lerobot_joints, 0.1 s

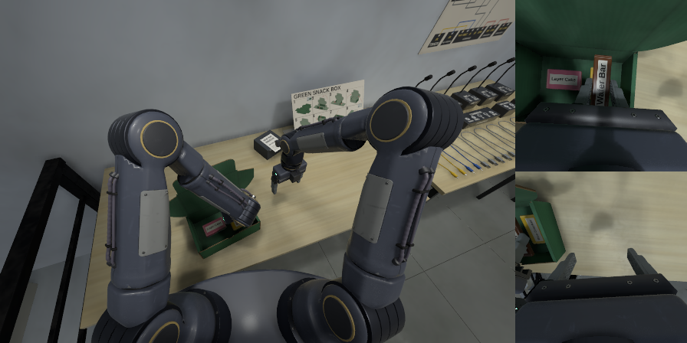R joints -12 38 -4 102 -24 45 3, 467 -152 162, 0 0 -100, 40 -92 0, 97. L joints -24 55 11 121 -98 50 145, 410 50 95, 46 20 -87, 40 -92 0, 33. Torso joints 570. Base. Head -5 52. Camera 48 -7 797, 61 -5 -79, -9 -100 0
{"right_j1.pos": -11.7, "right_j2.pos": 38.2, "right_j3.pos": -4.1, "right_j4.pos": 102.0, "right_j5.pos": -24.4, "right_j6.pos": 45.3, "right_j7.pos": 2.8, "right_grip.pos": 88, "left_j1.pos": -24.5, "left_j2.pos": 55.5, "left_j3.pos": 10.8, "left_j4.pos": 121.5, "left_j5.pos": -98.1, "left_j6.pos": 50.0, "left_j7.pos": 144.7, "left_grip.pos": 30, "t1.pos": 569.9, "forward.pos": 0.0, "left.pos": 0.0, "turn_left.pos": 0.0, "pan.pos": -4.9, "tilt.pos": 52.0}

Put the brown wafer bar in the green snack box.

{"right_j1.pos": -11.7, "right_j2.pos": 38.1, "right_j3.pos": -4.1, "right_j4.pos": 102.1, "right_j5.pos": -24.4, "right_j6.pos": 45.3, "right_j7.pos": 2.8, "right_grip.pos": 88, "left_j1.pos": -23.2, "left_j2.pos": 60.9, "left_j3.pos": 8.7, "left_j4.pos": 119.7, "left_j5.pos": -104.5, "left_j6.pos": 49.3, "left_j7.pos": 149.5, "left_grip.pos": 23, "t1.pos": 570.0, "forward.pos": 0.0, "left.pos": 0.0, "turn_left.pos": 0.0, "pan.pos": -4.9, "tilt.pos": 52.0}
